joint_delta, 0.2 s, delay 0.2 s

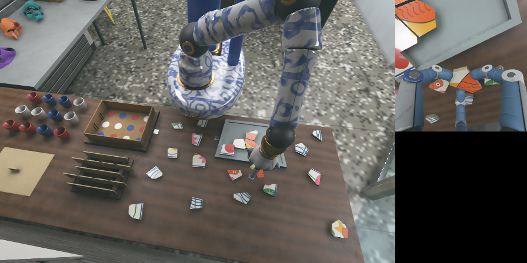R joints -72 50 -37 111 50 37 -31, 382 287 45, 0 -1 -100, 83 55 0, 37, tips 0 -25 132, 24 14 132, -23 12 132. Torso joints 588. Base. Camera 684 108 753, -52 -8 -85, -15 99 0

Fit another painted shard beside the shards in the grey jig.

R357484454593590488836485t500509495i487491492m514498493 B500500500
